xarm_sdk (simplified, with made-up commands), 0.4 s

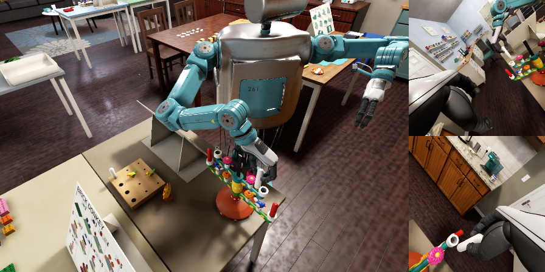R 532 -110 1064, 1 -2 -100, 65 76 -1, 13, tips 15 32 124, 21 59 125, 4 60 125. L 403 252 1145, 21 -15 -97, -79 56 -26, 59, tips 15 -10 125, 22 -84 126, 4 -84 126. Base. Camera 959 -301 1628, -74 4 -67, 8 100 -3
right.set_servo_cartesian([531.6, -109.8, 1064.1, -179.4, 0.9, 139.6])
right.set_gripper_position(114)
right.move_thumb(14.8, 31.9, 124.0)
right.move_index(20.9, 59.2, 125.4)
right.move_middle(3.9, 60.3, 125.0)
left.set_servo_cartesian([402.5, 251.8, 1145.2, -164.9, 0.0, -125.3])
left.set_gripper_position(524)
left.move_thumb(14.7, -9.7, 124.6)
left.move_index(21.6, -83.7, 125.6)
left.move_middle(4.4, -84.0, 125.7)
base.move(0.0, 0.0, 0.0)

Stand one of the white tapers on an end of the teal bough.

right.set_servo_cartesian([529.3, -84.3, 1046.5, -180.2, 0.6, 139.5])
right.set_gripper_position(0)
right.move_thumb(15.2, 39.3, 122.1)
right.move_index(21.1, 54.3, 123.2)
right.move_middle(4.5, 57.1, 123.4)
left.set_servo_cartesian([402.4, 251.7, 1145.2, -164.9, -0.1, -125.3])
left.set_gripper_position(528)
left.move_thumb(14.8, -9.2, 124.6)
left.move_index(21.5, -83.9, 125.6)
left.move_middle(4.4, -83.8, 125.7)
base.move(0.0, 0.1, 0.0)
